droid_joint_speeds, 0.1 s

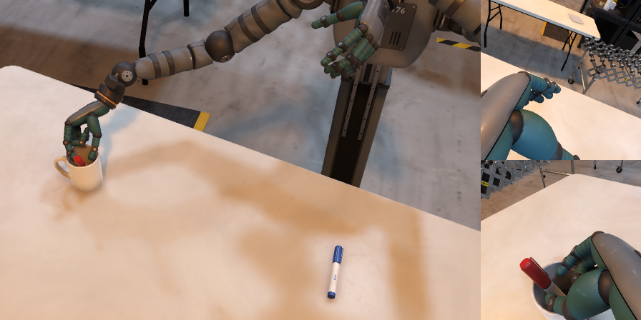R joints 13 45 35 51 54 -40 23, 452 -634 99, 66 23 -72, 33 -94 0, 14, tips 15 26 124, 15 68 126, 6 43 71, -10 40 62, -22 40 57. L joints 107 16 -63 119 60 -92 141, 392 -114 499, 25 -79 -56, -94 -34 4, 96, tips 15 12 123, 21 -106 124, 4 -106 125, -13 -107 122, -28 -104 102. Torso joints 744. Camera 1306 -61 1120, -67 -14 -72, -25 97 4

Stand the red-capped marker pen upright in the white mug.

[-0.14, 0.01, 0.06, 0.25, -0.08, -0.11, 0.20, 0.85, 0.000, 0.000, 0.000, 0.000, 0.000, 0.000, 0.001, -0.002, 0.015, 0.000, 0.000, 0.000, 0.000, 0.000, 0.000, 0.00, 0.00, 0.00, 0.00, 0.00, 0.00, 0.00, 0.00, 0.000, 0.000, 0.000, 0.000, 0.000, 0.000, 0.000, 0.000, 0.000, 0.000, 0.000, 0.000, 0.000, 0.000, 0.000, 0.000]
